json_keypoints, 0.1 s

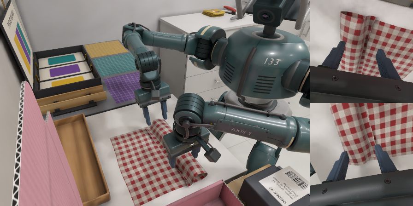R 412 -168 71, -1 18 -98, 93 -37 -8, 53. L 483 7 65, -16 -11 -98, 92 -38 -11, 63. Base. Camera 833 230 553, -58 -57 -58, -69 72 0
{"right": {"points": [413.6, -190.2, 189.0, 378.4, -154.8, 74.0, 445.8, -181.4, 68.1]}, "left": {"points": [502.3, 19.6, 182.8, 520.9, -9.0, 60.6, 445.2, 22.6, 69.5]}, "base": [0.0, 0.0, 0.000]}

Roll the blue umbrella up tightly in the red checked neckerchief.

{"right": {"points": [375.7, -169.5, 190.9, 359.5, -138.3, 69.5, 433.0, -167.8, 78.2]}, "left": {"points": [461.8, 25.1, 186.2, 504.3, -17.0, 71.7, 416.3, 19.7, 65.4]}, "base": [-0.3, -0.1, 0.000]}
